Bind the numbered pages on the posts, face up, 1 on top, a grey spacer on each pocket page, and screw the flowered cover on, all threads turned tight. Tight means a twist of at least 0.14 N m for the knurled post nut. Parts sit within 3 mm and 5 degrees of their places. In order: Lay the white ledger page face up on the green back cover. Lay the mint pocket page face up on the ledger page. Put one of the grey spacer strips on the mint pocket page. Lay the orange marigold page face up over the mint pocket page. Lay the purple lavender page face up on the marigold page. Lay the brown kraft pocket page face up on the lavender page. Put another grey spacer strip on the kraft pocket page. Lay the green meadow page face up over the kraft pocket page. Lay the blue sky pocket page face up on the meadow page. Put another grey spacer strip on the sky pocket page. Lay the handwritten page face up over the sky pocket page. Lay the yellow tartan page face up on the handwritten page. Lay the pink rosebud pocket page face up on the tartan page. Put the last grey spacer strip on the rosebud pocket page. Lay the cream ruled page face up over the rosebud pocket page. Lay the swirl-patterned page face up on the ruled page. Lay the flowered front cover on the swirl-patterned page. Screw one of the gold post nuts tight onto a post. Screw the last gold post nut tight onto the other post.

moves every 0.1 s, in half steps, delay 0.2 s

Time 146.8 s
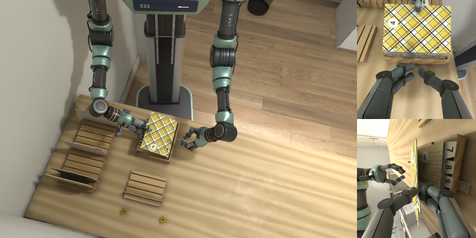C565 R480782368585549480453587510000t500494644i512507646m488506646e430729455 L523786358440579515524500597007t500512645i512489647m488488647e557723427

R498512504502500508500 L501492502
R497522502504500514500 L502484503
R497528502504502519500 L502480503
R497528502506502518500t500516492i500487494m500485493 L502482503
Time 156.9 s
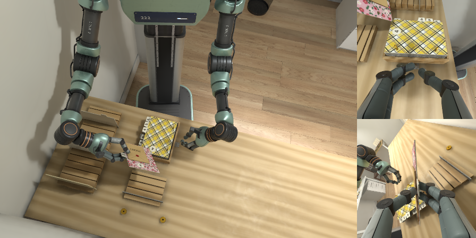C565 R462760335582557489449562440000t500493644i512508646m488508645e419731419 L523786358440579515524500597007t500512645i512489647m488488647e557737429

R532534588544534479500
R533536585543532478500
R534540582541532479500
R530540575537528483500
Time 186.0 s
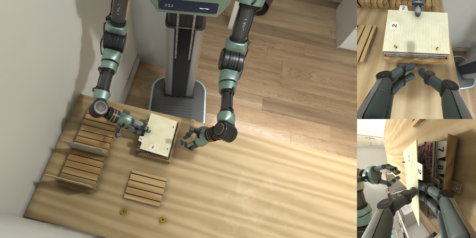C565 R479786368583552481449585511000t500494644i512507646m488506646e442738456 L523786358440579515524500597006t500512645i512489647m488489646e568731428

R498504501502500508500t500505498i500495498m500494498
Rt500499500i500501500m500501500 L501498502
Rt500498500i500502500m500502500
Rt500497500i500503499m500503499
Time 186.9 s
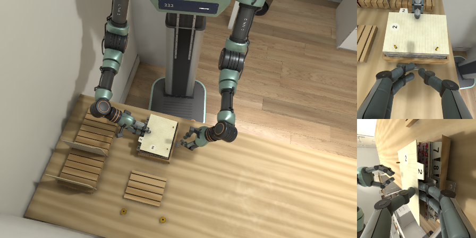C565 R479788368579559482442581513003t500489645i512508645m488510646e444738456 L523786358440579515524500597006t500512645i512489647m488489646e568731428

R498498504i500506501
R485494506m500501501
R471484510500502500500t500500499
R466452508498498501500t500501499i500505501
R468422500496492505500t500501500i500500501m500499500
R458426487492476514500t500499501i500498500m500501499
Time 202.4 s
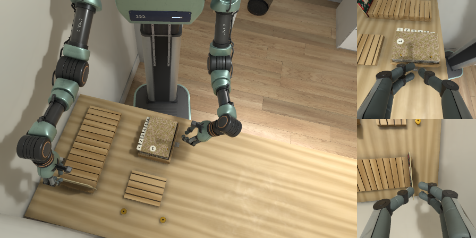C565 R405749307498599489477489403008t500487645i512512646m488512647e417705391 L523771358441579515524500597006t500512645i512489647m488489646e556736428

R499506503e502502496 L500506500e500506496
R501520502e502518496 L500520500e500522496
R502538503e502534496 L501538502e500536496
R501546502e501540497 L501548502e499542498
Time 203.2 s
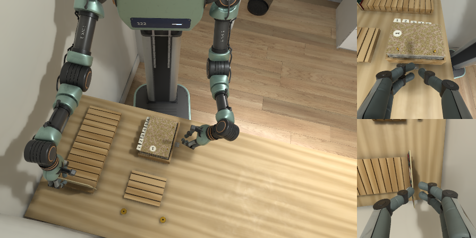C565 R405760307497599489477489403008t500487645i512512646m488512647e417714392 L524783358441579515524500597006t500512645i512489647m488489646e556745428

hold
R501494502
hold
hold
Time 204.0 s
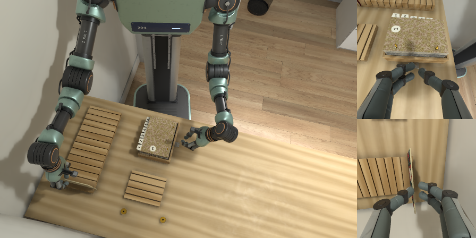C565 R405765308498599490477489403008t500487645i512512646m488512647e417720392 L524786358441579515524500597006t500512645i512489647m488489646e556751428

R499538510t500503499i500498499m500497499
R500526507500500500500t500502500i500498500m500496500
R501514506t500504500i500496500m500496500
Rt500503501i500497501m500496501
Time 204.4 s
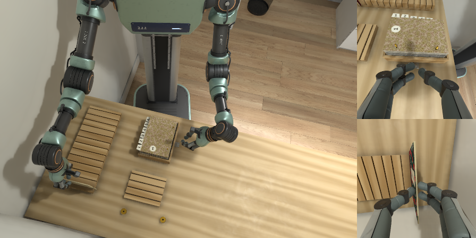C565 R404774309498599490477489403004t500489645i512510646m488510646e417724394 L524786358441579515524500597006t500512645i512489647m488489646e556751428

Rt500501500i500496500m500498500
Rt500503499i500498499m500497499
Rt500512494i500491496m500490495
Rt500521488i500485492m500484491
Rt500523486i500483491m500482490
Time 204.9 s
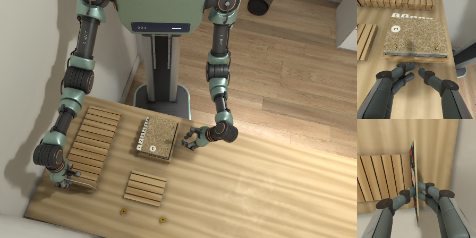C565 R404775310498599490477489403000t500490646i512508647m488508647e417724394 L524786358441579515524500597006t500512645i512489647m488489646e556751428

R501494502t500522488m500482491
R501480502
R504464502501500497500
R520448498500500488500
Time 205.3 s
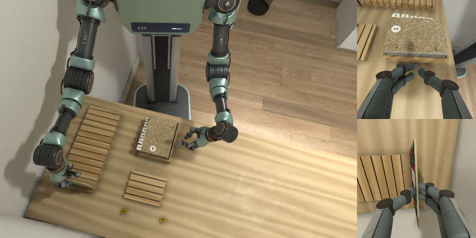C565 R405775309498599490478490403000t500493644i512507646m488506646e417724394 L524786358441579515524500597006t500512645i512489647m488489646e556751428

R542440489499500478500
R567444480498500464500
R584458477498500453500
R592464475498500448500
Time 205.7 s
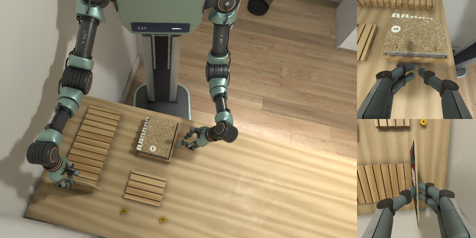C565 R411764307509599489476492403000t500493644i512507646m488507646e416721392 L524786358441579515524500597006t500512645i512489647m488489646e556751428

R593464474498500445500
R590466480499502447500
R591468489502504448500
R587478507509510451500
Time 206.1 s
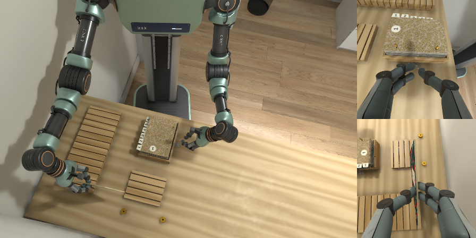C565 R431757302545589489475501403000t500493644i512507646m488507646e417713387 L524786358441579515524500597006t500512645i512489647m488489646e556751428

R579488528517518453500
R563502553525524460500
R548510571531526470500
R539518584536528474500
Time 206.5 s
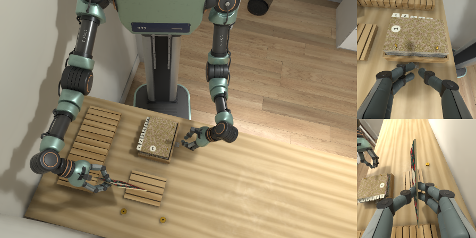C565 R447753303569572490470516406000t500493644i512507646m488507646e418715388 L524786358441579515524500597006t500512645i512489647m488489646e556751428

R534520587540528477500
R532522588541528479500
R532520588541528479500
R532522590541530479500
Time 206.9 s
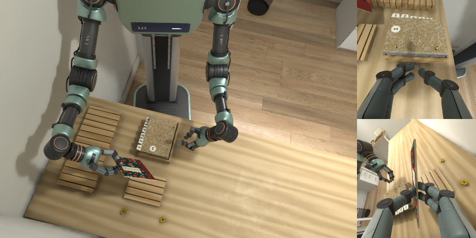C565 R457756321581558491457549424000t500493644i512507646m488507646e417734403 L524786358441579515524500597006t500512645i512489647m488489646e556751428

R531522589540528477500
R532526588540528477500
R532532588541528479500 L499498503
R532540588539528480500
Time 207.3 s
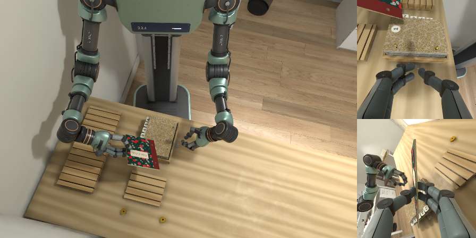C565 R464761340587548489453574453000t500493644i512507646m488506646e414747422 L524786358441579515524500597006t500512645i512489647m488489646e556751428

R532548588539528480500
R531550581537526481500
R528550576536524482500
R521540560526518485500
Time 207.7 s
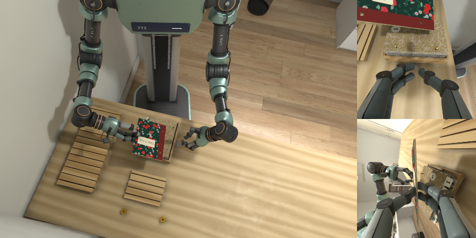C565 R471770358590540483458590486000t500493644i512507646m488506646e414755444 L524786358441579515524500597006t500512645i512489647m488489646e556751428

R514526540517512490500
R508514521509506495500
hold
hold
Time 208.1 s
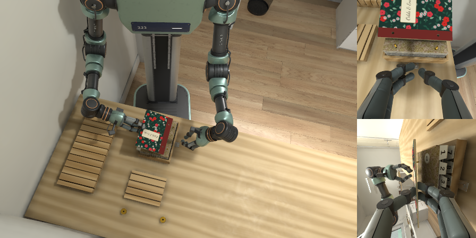C565 R475778369591535478466594508000t500493645i512507646m488506646e417756460 L524786358441579515524500597006t500512645i512489647m488489646e556751428

hold
R509498499
R519502496
R523506496
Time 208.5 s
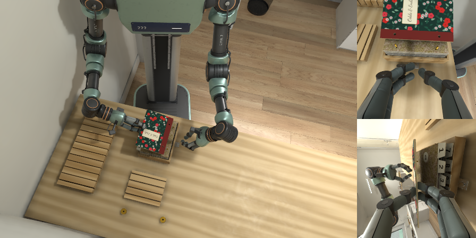C565 R475778369591534478466594508000t500493645i512507646m488506646e417756461 L524786358441579515524500597006t500512645i512489647m488489646e556751428

R520508495
R512510497
R505514501
R501516502499500503500
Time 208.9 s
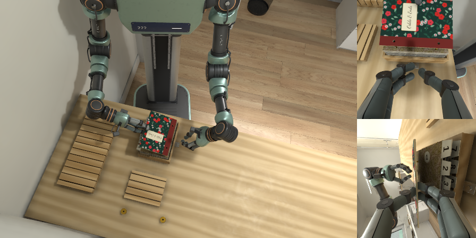C565 R479780368591534478466594508000t500493645i512507646m488506646e422757460 L524786358441579515524500597006t500512645i512489647m488489646e556751428

R499516503500500504500
R499516503501500506500
R499516503502500508500
R498508501501500506500
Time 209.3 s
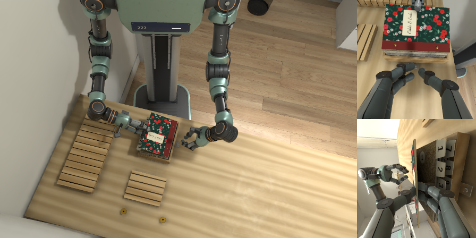C565 R479784368591536479464593508000t500493644i512507646m488507646e424757460 L524786358441579515524500597006t500512645i512489647m488489646e556751428

hold
hold
hold
R502500503501500506500 L517496506501498497500t500501500i500499500m500499500
R502500503504500514500 L537492511500496493500t500503500i500497500m500497500
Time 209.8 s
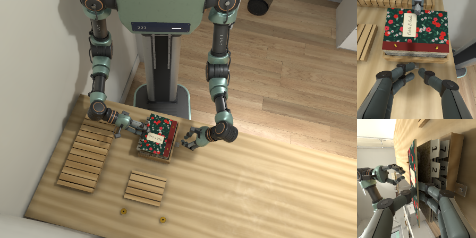C565 R479786368589540479461592509000t500493644i512507646m488507646e424757460 L524786358441579515524500597006t500512645i512489647m488489646e556751428

R502498503505500520500 L561488518500492488500
R501498502505500525500 L582484522498488485500t500504500i500496500m500496500
R503500501506500522500 L595484524499486482500
R503500501504500519500t500515492i500486494m500485493 L598484526500486479500t500504500i500496500m500496500
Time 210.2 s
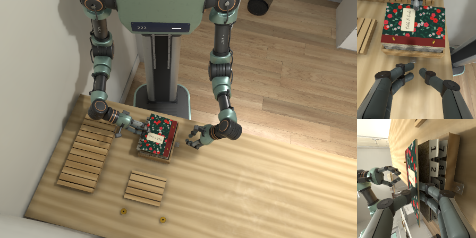C565 R479786368586547480454588510000t500493644i512507646m488507647e426758459 L531785360444582513520498598011t500514646i512487647m488487646e561752430

R501500502502500511500t500505498i500495498m500495498 L600482525500486479500
Rt500499501i500500499m500500499 L600482525500486479500t500503500i500496500m500496500
Rt500497500i500501499m500501499 L598482526500486479500t500502500
R497496502t500496500i500502499m500502499 L598482526500486479500t500503500i500497500m500496500
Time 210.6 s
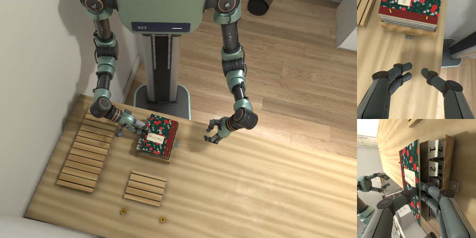C565 R479786368579558481443581513000t500493644i512508647m488508647e431758458 L549782364454588508511497599018t500518646i512483647m488483646e577751437

R484494505t500497500 L601482527500486479500t500503500
R471484510 L601482527501486478500t500504500i500496500m500497500
R469456514499498503500 L598482526501488481500i500497500
R472432516496494505500 L597482524501488481500t500504500i500496500m500497500
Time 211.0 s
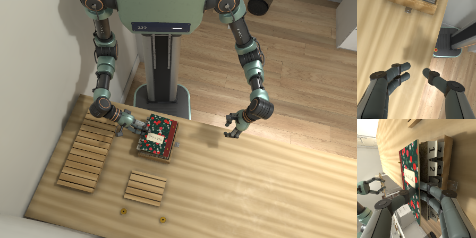C565 R478786368579558481443581513005t500489645i512511646m488511647e429758458 L573778370469595503499496600026t500522646i512479647m488479647e596743445

R477450527486480512500m500501500 L596484525500486479500
R480484542479468519500t500499500 L587486523501486481500i500498500m500497500
R481506548474462522500 L568488518499490487500
R480512549472460523500t500498501 L546490512499494491500
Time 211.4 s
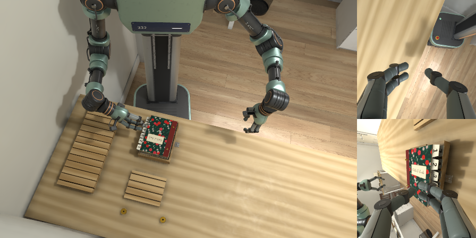C565 R472776372577561483438579506005t500489645i512512646m488511647e421757459 L594775375482598501489497599033t500526646i512475647m488476647e614729453

R477514548472458523500 L521494509
R478514550473458525500 L505496504501500497500
R480514549473460525500
R481514548472462523500
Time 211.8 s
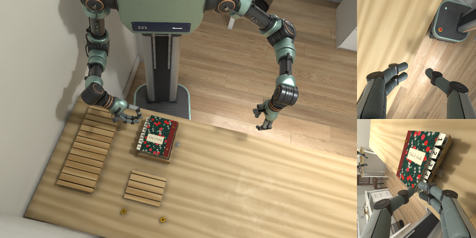C565 R468779382569571491430565471007t500487645i512512646m488512647e420757464 L606774378489599500483498599036t500527646i512475647m488474647e622719456

R482512549472460523500
R481512550473460525500
R480514549473460525500
R480514549473460525500
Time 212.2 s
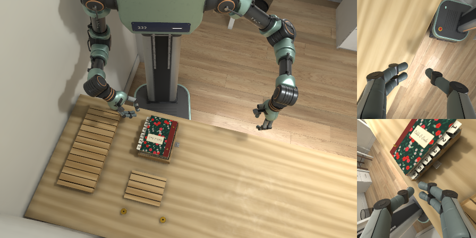C565 R464782392558581494433543440008t500487646i512512646m488512647e422756472 L606774378490599501483497599036t500527646i512475647m488474647e621719456

R481512548474462522500
R484512544477466520500
R486510536482472517500
R490506522488482511500
